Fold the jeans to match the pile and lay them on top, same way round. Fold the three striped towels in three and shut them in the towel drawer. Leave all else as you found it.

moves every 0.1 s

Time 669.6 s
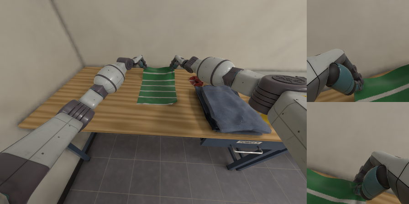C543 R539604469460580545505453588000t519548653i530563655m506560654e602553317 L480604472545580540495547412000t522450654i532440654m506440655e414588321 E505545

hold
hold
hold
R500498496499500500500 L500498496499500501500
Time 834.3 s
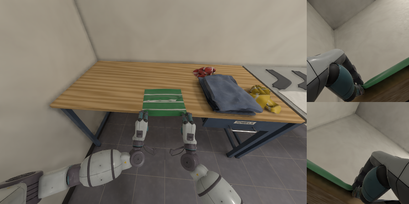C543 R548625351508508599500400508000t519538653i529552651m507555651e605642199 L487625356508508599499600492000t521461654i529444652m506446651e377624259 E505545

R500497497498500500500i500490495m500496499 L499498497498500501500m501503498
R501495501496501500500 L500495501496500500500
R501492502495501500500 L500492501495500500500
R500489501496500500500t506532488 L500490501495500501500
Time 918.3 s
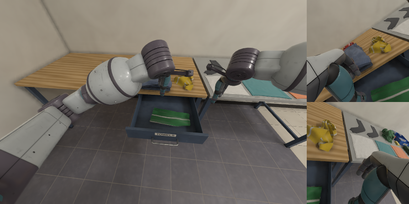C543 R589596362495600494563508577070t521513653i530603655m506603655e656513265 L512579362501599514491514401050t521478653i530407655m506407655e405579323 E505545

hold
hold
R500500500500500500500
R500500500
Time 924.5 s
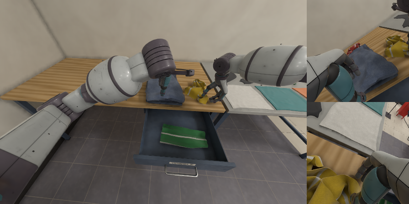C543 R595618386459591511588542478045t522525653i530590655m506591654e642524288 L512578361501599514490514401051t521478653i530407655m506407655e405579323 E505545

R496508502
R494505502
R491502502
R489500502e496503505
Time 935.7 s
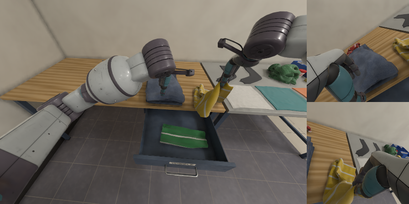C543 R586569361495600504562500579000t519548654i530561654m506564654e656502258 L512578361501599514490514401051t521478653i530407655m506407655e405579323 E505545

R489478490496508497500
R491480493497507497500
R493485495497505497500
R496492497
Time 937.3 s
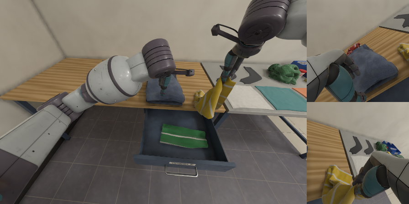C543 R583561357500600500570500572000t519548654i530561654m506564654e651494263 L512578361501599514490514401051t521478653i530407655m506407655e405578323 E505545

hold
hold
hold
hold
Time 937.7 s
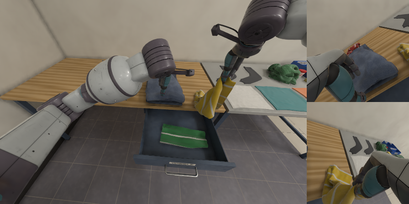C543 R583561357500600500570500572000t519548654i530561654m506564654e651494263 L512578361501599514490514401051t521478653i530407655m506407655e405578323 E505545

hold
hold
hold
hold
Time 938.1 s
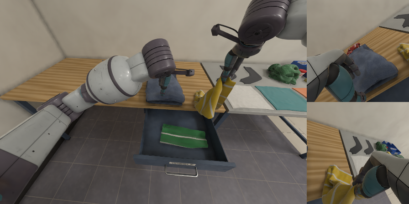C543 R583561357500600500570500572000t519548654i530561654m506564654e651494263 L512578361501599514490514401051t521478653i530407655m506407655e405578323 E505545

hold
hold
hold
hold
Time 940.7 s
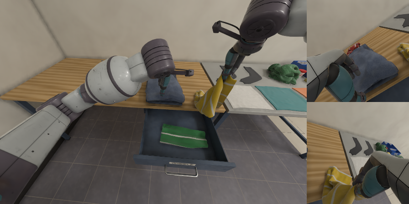C543 R583558359500600501569499572000t519548654i530561654m506564654e651494262 L512578361501599514490514401051t521478653i530407655m506407655e404579322 E505545

R502469512504498499500 L491500498502501500500
R500465512504498499500 L491499498
R500464511505498499500 L491499498501501500500
R501465509505498499500 L490500498501500500500
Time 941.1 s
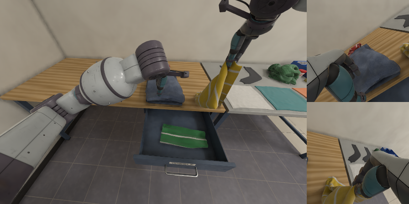C543 R583545363501600506567495574000t519548654i530561654m506564654e650489261 L509578360502599516490516402051t521478653i530407655m506407655e400579321 E505545

R501465508505498499500e499493496 L490500497502500500500
R500465507504497499500 L491500497
R500465505504497499500 L491500498501501500500
R500464502505497500500 L490500498501501499500
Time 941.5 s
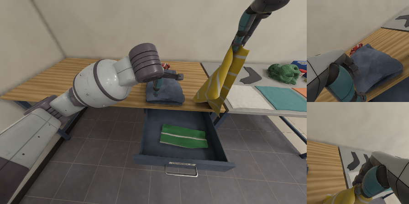C543 R584529367502599513564489576000t519548654i530561654m506564654e649486259 L504578359502598518489518402051t521478653i530407655m506407655e395579318 E505545

R499463499506496500500 L490500498502501499500
R498461498507495500500e503496489 L490500498
R498460498507495501500e504498489 L491500498502501500500
R498460498506495502500e503497489 L491500498502501500500
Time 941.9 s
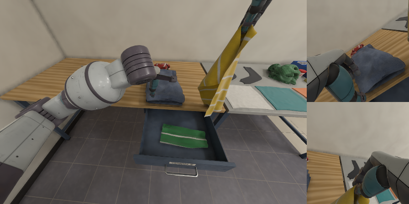C543 R583512367500597523559482579000t519548654i530560654m506563654e650483255 L500578358503598521488521403051t521478653i530407655m506407655e390580315 E505545

R497459497507494501500e502496489 L490500498502501500500
R495459496507494501500 L490500498
R494462496507494501500 L490500498502501500500
R494466496507494501500 L490500498
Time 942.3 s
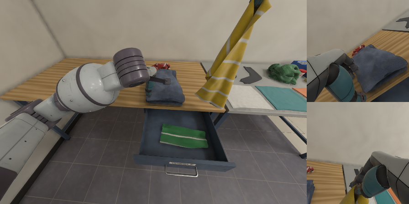C543 R581495366496595532553475581000t519548654i530560654m506563654e651481250 L496578357503597523486524404051t521478653i530407655m506407655e385579312 E505545

R493471496507494502500 L490500498502501499500e485497491
R492477495507493503500 L490500499502501499500
R491482493507491504500 L489500498503501500500
R488484489507489505500 L489501498503501500500
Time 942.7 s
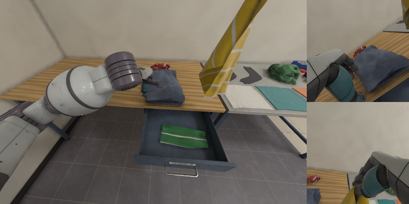C543 R578485365490591539546469583000t519548654i530560654m506563654e653482246 L492578357504596526485526405051t521478653i530407655m506407655e379579308 E505545

R485485484507488506500e511515489 L489500498502501499500
R481486480507488506500 L489500499502501499500
R477488477507488506500 L489500499503501500500
R473491475507488507500 L488501500503501500500
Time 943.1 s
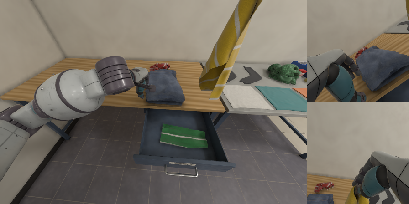C543 R570479358477586545534464587000t519548654i530560654m506563654e657487241 L487578356505595530484530406051t521478653i530407655m506407655e373578303 E505545

R472493474506489507500 L488501500503501499500
R476497477505490505500 L490501499502501499500
R482499483504493504500 L493500499
R491500491502496503500 L496500501501500500500
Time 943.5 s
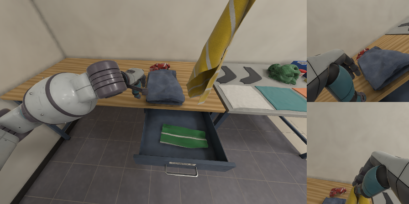C543 R559476348463580548524458587000t519548654i530560654m506563654e660491237 L483578356506594533483534407051t521478653i530407655m506407655e367578299 E505545

hold
hold
hold
hold
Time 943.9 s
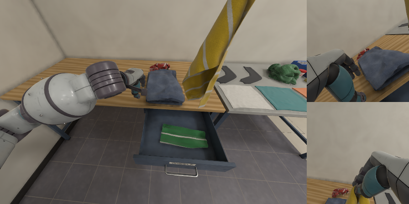C543 R557476347461578548523458588000t519548654i530560654m506563654e660491236 L482578357506594534483534408051t521478653i530407655m506407655e367578298 E505545

hold
hold
hold
hold
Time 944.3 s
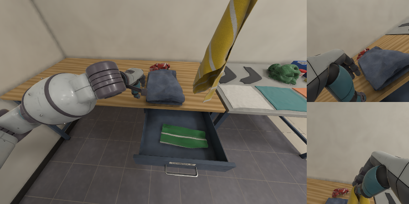C543 R557476347461578548523458588000t519548654i530560654m506563654e660491236 L482578357506594534483534408051t521478653i530407655m506407655e367578298 E505545

hold
hold
hold
hold
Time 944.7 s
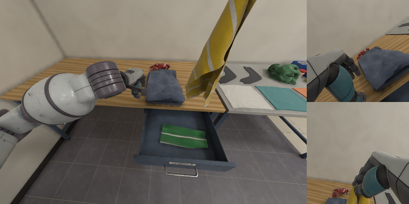C543 R557476347461578548523458588000t519548654i530560654m506563654e660491236 L482578357506594534483534408051t521478653i530407655m506407655e367578298 E505545

hold
hold
hold
hold
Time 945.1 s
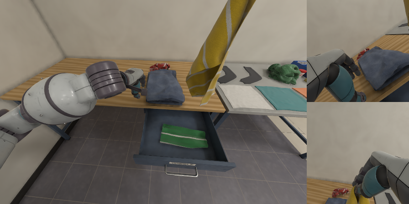C543 R557476347461578548523458588000t519548654i530560654m506563654e660491236 L482578357506594534483534408051t521478653i530407655m506407655e367578298 E505545

hold
hold
hold
hold
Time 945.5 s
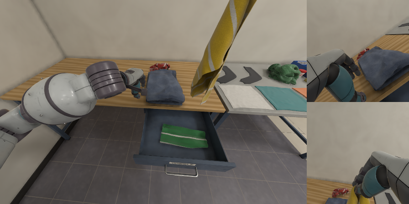C543 R557476347461578548523458588000t519548654i530560654m506563654e660491236 L482578357506594534483534408051t521478653i530407655m506407655e367578298 E505545

hold
hold
hold
hold
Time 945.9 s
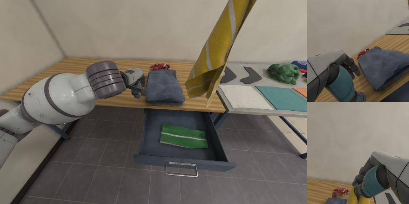C543 R557476347461578548523458588000t519548654i530560654m506563654e660491236 L482578357506594534483534408051t521478653i530407655m506407655e367578298 E505545

hold
hold
hold
hold
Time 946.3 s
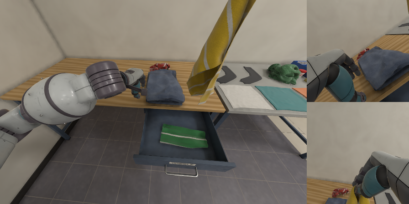C543 R557476347461578548523458588000t519548654i530560654m506563654e660491236 L482578357506594534483534408051t521478653i530407655m506407655e367578298 E505545

hold
hold
hold
hold
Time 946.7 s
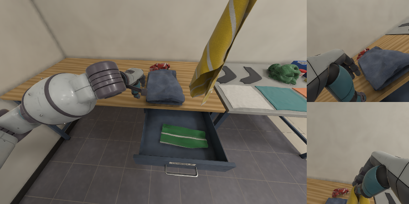C543 R557476347461578548523458588000t519548654i530560654m506563654e660491236 L482578357506594534483534408051t521478653i530407655m506407655e367578298 E505545

hold
hold
hold
hold
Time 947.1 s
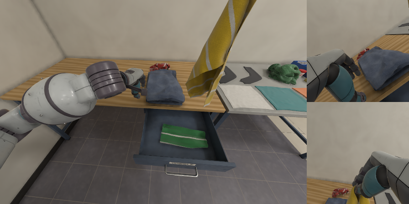C543 R557476347461578548523458588000t519548654i530560654m506563654e660491236 L482578357506594534483534408051t521478653i530407655m506407655e367578298 E505545

hold
hold
hold
hold
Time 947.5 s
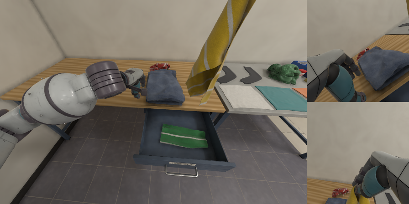C543 R557476347461578548523458588000t519548654i530560654m506563654e660491236 L482578357506594534483534408051t521478653i530407655m506407655e367578298 E505545

hold
hold
B500501500
B500504500
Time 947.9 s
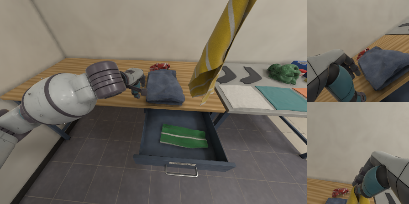C543 R557476347461578548523458588000t519548654i530560654m506563654e660491236 L482578357506594534483534408051t521478653i530407655m506407655e367578298 E505545

B501507500
B501510500
B501513500
L499500500 B502516500
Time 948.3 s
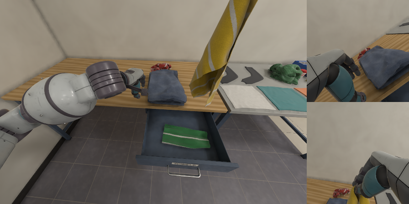C543 R557476347461578548523458588000t519548654i530560654m506563654e660491236 L482578357506594534483534408051t521478653i530407655m506407655e367578298 E505545

B502519500
B502521500
B503524500
B503526500
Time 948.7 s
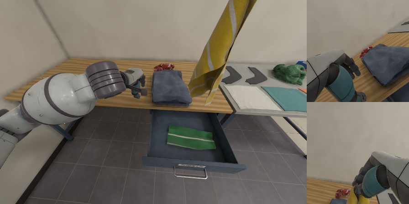C543 R557476347461578548523458588000t519548654i530560654m506563654e660491236 L482578356506594534483534408051t521478653i530407655m506407655e367578298 E505545

B503529500
B503531500
B504533500
B504534500
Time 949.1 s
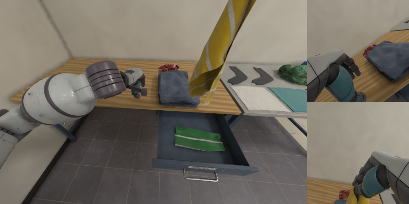C543 R557476347461578548523458588000t519548654i530560654m506563654e660491236 L482578356506594534483534408051t521478653i530407655m506407655e367578298 E505545

B504536500
B504537500
B504538500
B504539500
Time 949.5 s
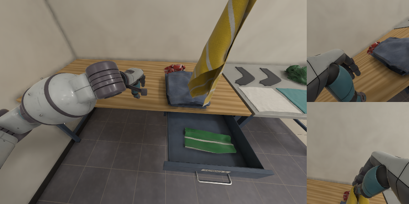C543 R557476347461578548523458588000t519548654i530560654m506563654e660491236 L482578356506594534483534408051t521478653i530407655m506407655e367578298 E505545

B504540500
B504541500
B504541500
B504541500
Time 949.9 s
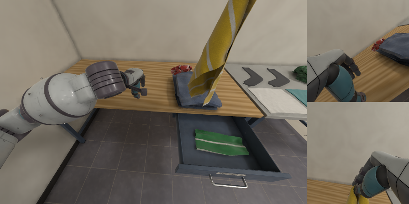C543 R557476347461578548523458588000t519548654i530560654m506563654e658491237 L482578356506594534483534408051t521478653i530407655m506407655e365578298 E505545

B505540500
B505540500
B504539500
B504538500
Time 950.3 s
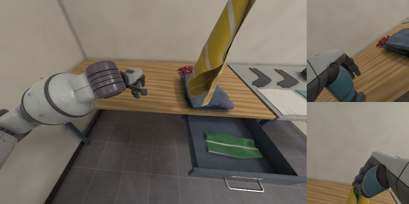C543 R557476347461578548523458588000t519548654i530560654m506563654e660491236 L482578356506594534483534408051t521478653i530407655m506407655e367578298 E505545

B504537500
B504536500
B503535500
B503533500
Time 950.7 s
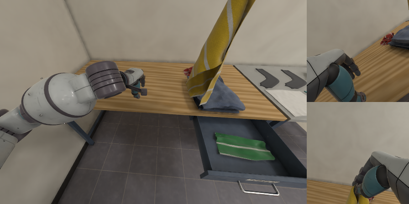C543 R557476347461578548523458588000t519548654i530560654m506563654e660491236 L482578356506594534483534408051t521478653i530407655m506407655e367578298 E505545

B503531500
B503528501
B503526500
B503524500
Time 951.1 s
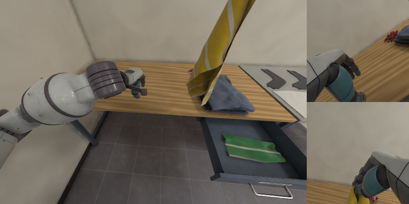C543 R557476347461578548523458588000t519548654i530560654m506563654e660491236 L482578356506594534483534408051t521478653i530407655m506407655e367578298 E505545

B503521500
B502518500
B501516500
B501513500
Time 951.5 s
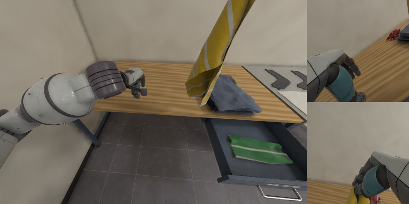C543 R557476347461578548523458588000t519548654i530560654m506563654e660491236 L482578356506594534483534408051t521478653i530407655m506407655e367578298 E505545

B501510500
B501507500
hold
hold
